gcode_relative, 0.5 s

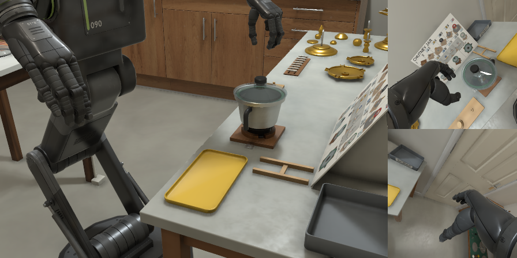R 423 -378 321, 0 0 -100, 100 0 0, 96, tips 15 -12 123, 21 106 124, 4 106 125, -13 107 122, -28 104 102. L 364 315 256, 0 -2 -100, -100 8 -1, 42, tips 15 -18 124, 23 -76 125, 6 -76 125, -10 -40 66, -22 -39 60. Base. Camera 991 -700 584, -59 67 -46, 76 65 -3

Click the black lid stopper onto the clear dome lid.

T1 G91 G1 X-0.4 Y0.0 Z0.1 A-0.1 B-0.1 C0.0 S96.0
T2 G91 G1 X-6.5 Y11.0 Z5.5 A0.8 B0.1 C3.5 S42.2
